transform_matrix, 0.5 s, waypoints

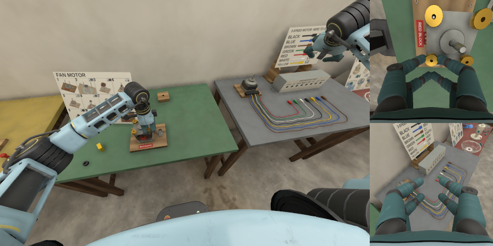R 523 -609 1239, 47 -67 -57, -82 -58 0, 28, tips 18 -22 131, 19 22 131, -19 22 131, -19 -23 131. L 502 94 939, 0 0 -100, 100 5 0, 17, tips 19 17 129, 19 -17 130, -19 -5 125, -19 5 125. Base. Camera 128 -14 1445, 60 -10 -79, -17 -99 0
right matrix: 0.330 -0.817 0.472 0.523 -0.467 -0.576 -0.670 -0.609 0.820 0.001 -0.572 1.239; gripper: 0.028; thumb: 0.018 -0.022 0.131; index: 0.019 0.022 0.131; middle: -0.019 0.022 0.131; ring: -0.019 -0.023 0.131
left matrix: -0.045 0.999 0.001 0.502 0.999 0.045 -0.003 0.094 -0.003 0.001 -1.000 0.939; gripper: 0.017; thumb: 0.019 0.017 0.129; index: 0.019 -0.017 0.130; middle: -0.019 -0.005 0.125; ring: -0.019 0.005 0.125
base: 0.000 0.000 0.000

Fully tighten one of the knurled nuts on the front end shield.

right matrix: 0.330 -0.817 0.473 0.523 -0.466 -0.576 -0.671 -0.609 0.821 0.001 -0.571 1.239; middle: -0.019 0.023 0.131; ring: -0.019 -0.022 0.131
left matrix: 0.348 0.937 -0.001 0.494 0.937 -0.348 -0.001 0.094 -0.002 0.000 -1.000 0.939; gripper: 0.002; thumb: 0.018 -0.011 0.114; index: 0.019 0.025 0.100; middle: -0.019 0.023 0.104; ring: -0.019 -0.023 0.104
